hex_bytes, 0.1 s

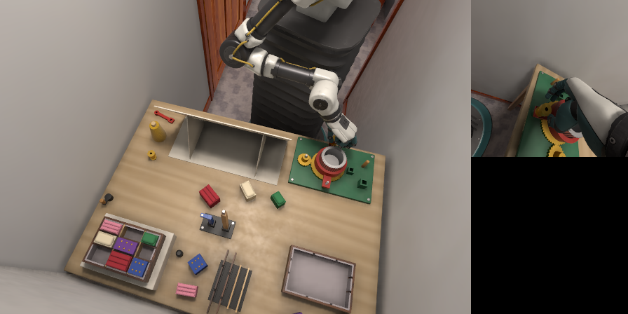R 357 869 493, 0 100 0, 88 0 -48, 31, tips 1 31 120, 24 76 126, 7 77 125, -10 40 66, -22 40 59. Base. Camera 953, 0 90 44, 100 1 0

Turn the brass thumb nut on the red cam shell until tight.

80A7F97E5800800800A668167DE803800800800800800800800800800800800800800800800
